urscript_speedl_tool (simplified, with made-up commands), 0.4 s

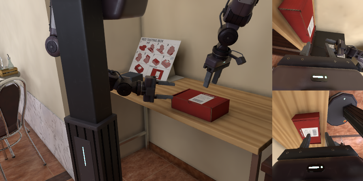R 292 304 913, -17 95 26, -78 4 -63, 50. L 136 353 972, 99 14 0, 14 -99 0, 50. Base. Camera 481, -2 33 94, 100 6 0

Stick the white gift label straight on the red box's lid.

halt
